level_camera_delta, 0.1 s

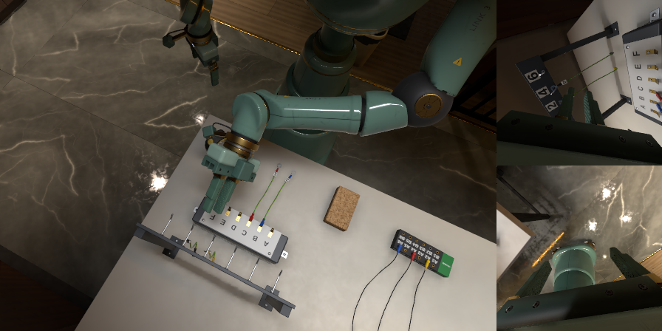R -109 728 594, 0 100 0, -53 0 85, 110. L -52 585 132, -39 43 -81, 67 74 8, 20. Base. Camera 802, 3 93 35, 100 -3 0

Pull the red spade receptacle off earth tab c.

R500500500 L517509510526480526500 B500500500
